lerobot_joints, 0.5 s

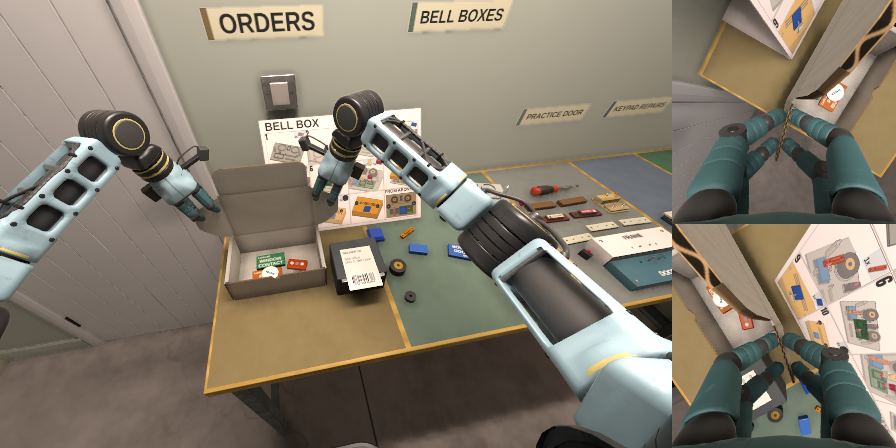R joints 71 16 -51 66 63 -93 67, 617 -71 1047, 18 26 -95, 88 -47 4, 1, tips 18 -12 132, 19 6 132, -19 15 132, -19 -8 131. L joints 72 36 -57 74 77 -89 61, 612 199 1047, 19 -26 -95, -87 -50 -4, 1, tips 18 11 131, 19 -6 131, -19 -13 132, -19 4 131. Torso joints 751. Base. Head -10 46. Camera 135 -13 1453, 68 -12 -72, -17 -99 0
{"right_j1.pos": 70.5, "right_j2.pos": 15.8, "right_j3.pos": -51.1, "right_j4.pos": 66.4, "right_j5.pos": 63.1, "right_j6.pos": -92.5, "right_j7.pos": 66.7, "right_grip.pos": 1, "right_thumb_x.pos": 18.3, "right_thumb_y.pos": -11.5, "right_thumb_z.pos": 131.7, "right_index_x.pos": 18.6, "right_index_y.pos": 6.0, "right_index_z.pos": 131.5, "right_middle_x.pos": -18.6, "right_middle_y.pos": 15.4, "right_middle_z.pos": 132.0, "right_ring_x.pos": -18.6, "right_ring_y.pos": -7.8, "right_ring_z.pos": 131.3, "left_j1.pos": 72.2, "left_j2.pos": 36.4, "left_j3.pos": -57.1, "left_j4.pos": 73.5, "left_j5.pos": 76.6, "left_j6.pos": -89.1, "left_j7.pos": 60.5, "left_grip.pos": 1, "left_thumb_x.pos": 18.4, "left_thumb_y.pos": 11.1, "left_thumb_z.pos": 131.4, "left_index_x.pos": 18.6, "left_index_y.pos": -5.7, "left_index_z.pos": 131.1, "left_middle_x.pos": -18.6, "left_middle_y.pos": -12.9, "left_middle_z.pos": 132.0, "left_ring_x.pos": -18.6, "left_ring_y.pos": 4.1, "left_ring_z.pos": 131.1, "t1.pos": 751.3, "forward.pos": 0.0, "left.pos": 0.0, "turn_left.pos": 0.0, "pan.pos": -9.7, "tilt.pos": 45.8}

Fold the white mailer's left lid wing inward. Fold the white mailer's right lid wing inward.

{"right_j1.pos": 66.1, "right_j2.pos": 17.7, "right_j3.pos": -51.6, "right_j4.pos": 79.6, "right_j5.pos": 54.9, "right_j6.pos": -93.3, "right_j7.pos": 98.2, "right_grip.pos": 0, "right_thumb_x.pos": 18.3, "right_thumb_y.pos": 5.0, "right_thumb_z.pos": 123.4, "right_index_x.pos": 18.6, "right_index_y.pos": -16.4, "right_index_z.pos": 117.5, "right_middle_x.pos": -18.6, "right_middle_y.pos": -10.6, "right_middle_z.pos": 119.6, "right_ring_x.pos": -18.6, "right_ring_y.pos": 12.3, "right_ring_z.pos": 119.1, "left_j1.pos": 68.3, "left_j2.pos": 40.1, "left_j3.pos": -56.5, "left_j4.pos": 87.7, "left_j5.pos": 68.9, "left_j6.pos": -87.3, "left_j7.pos": 93.0, "left_grip.pos": 0, "left_thumb_x.pos": 18.3, "left_thumb_y.pos": -5.9, "left_thumb_z.pos": 123.4, "left_index_x.pos": 18.6, "left_index_y.pos": 13.8, "left_index_z.pos": 118.2, "left_middle_x.pos": -18.6, "left_middle_y.pos": 14.9, "left_middle_z.pos": 118.5, "left_ring_x.pos": -18.6, "left_ring_y.pos": -15.9, "left_ring_z.pos": 118.1, "t1.pos": 751.1, "forward.pos": 0.0, "left.pos": 0.0, "turn_left.pos": 0.0, "pan.pos": -9.7, "tilt.pos": 45.8}
